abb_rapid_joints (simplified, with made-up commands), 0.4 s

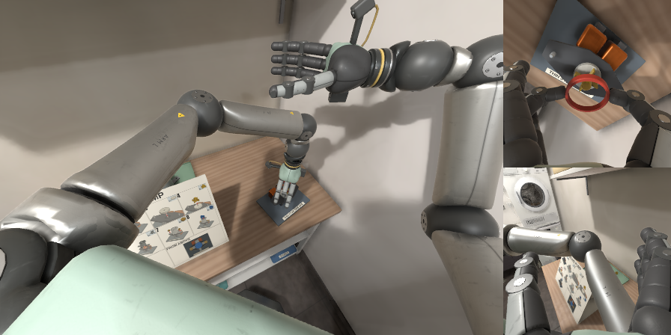R joints 63 14 -19 100 -78 21 160, 474 86 603, -23 97 -7, 97 23 -2, 126, tips 0 -75 145, 23 74 147, 0 74 147, -23 74 147. L joints 89 6 -109 70 -71 6 -28, 578 21 117, 0 0 -100, 100 -5 0, 47, tips 0 34 130, 23 -78 145, 0 -31 131, -23 -84 143. Torso joints 835. Base. Camera 131 24 738, 62 21 -76, 32 -95 0
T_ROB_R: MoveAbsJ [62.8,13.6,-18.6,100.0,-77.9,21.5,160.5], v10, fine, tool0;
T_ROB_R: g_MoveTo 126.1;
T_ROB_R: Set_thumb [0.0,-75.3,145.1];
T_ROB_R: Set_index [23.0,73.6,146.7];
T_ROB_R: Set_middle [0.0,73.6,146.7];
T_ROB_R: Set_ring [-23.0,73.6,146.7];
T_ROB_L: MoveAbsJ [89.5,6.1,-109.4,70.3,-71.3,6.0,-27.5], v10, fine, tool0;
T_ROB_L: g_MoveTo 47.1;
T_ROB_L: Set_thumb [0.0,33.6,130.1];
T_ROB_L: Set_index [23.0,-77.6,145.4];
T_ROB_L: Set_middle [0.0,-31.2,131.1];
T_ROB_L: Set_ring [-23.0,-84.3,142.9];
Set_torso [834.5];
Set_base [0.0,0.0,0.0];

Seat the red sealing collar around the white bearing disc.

T_ROB_R: MoveAbsJ [63.1,13.6,-18.5,99.9,-77.9,21.5,160.7], v10, fine, tool0;
T_ROB_L: MoveAbsJ [92.2,7.2,-110.8,72.4,-70.8,8.1,-26.5], v40, fine, tool0;
T_ROB_L: g_MoveTo 32.1;
T_ROB_L: Set_thumb [0.0,30.0,128.9];
T_ROB_L: Set_index [23.0,-77.5,145.5];
T_ROB_L: Set_middle [0.0,-24.0,128.8];
T_ROB_L: Set_ring [-23.0,-88.6,140.0];
Set_torso [832.6];
Set_base [0.1,0.0,0.0];
